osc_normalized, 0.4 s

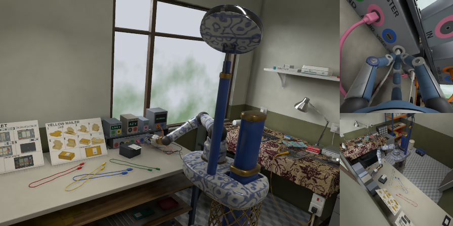R 743 23 41, 94 -3 -33, 13 -88 46, 0, tips 0 -8 146, 3 2 143, -9 7 147. Base. Camera -875 1146 818, 75 -61 -26, -61 -79 9

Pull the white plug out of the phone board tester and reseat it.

[0.001, 0.001, 0.000, 0.000, 0.000, 0.000, 1.00, 0.000, -0.010, 0.003, 0.008, 0.004, 0.001, -0.005, 0.003, -0.001, 0.000, 0.000, 0.000]
